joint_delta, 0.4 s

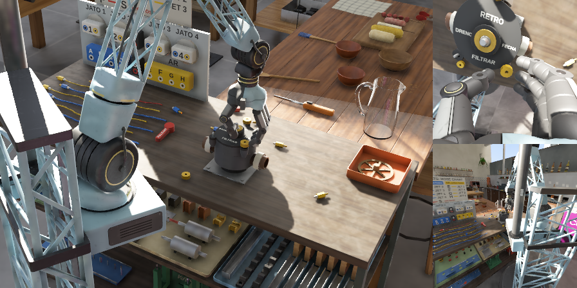R joints -21 21 -5 123 3 37 58, 565 146 991, 0 -1 -100, 72 -70 0, 39, tips 0 -32 176, 30 29 178, 0 30 178, -30 30 178. Torso joints 519. Base. Camera -321 -1158 2010, 43 71 -56, 87 -50 4

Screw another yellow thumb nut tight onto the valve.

R589499601502441502112501t500500500i500500500m500500500r500500500 B500500500
